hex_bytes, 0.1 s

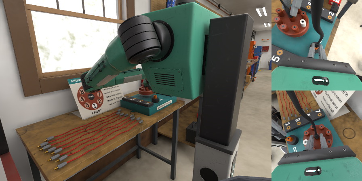R 90 279 1232, -60 71 -37, -54 -2 84, 23. L 136 297 1082, 30 76 58, 89 -1 -45, 14. Base. Camera 446, -1 26 97, 100 3 0

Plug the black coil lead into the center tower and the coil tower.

800800800800800800CB77E680581B800800800FF8800800800
